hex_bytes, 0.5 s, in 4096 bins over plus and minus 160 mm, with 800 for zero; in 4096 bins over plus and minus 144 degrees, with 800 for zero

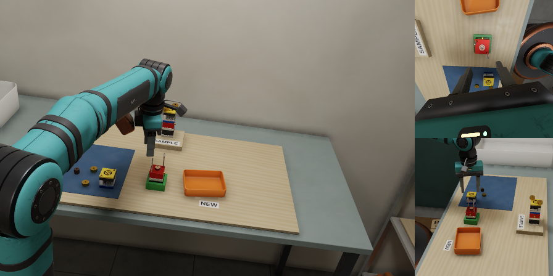R -83 674 986, 0 100 0, 23 0 -97, 53. Camera 1652, 7 53 84, 99 -13 0

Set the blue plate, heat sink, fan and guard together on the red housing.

3977E8A8D8057FF8A07DD
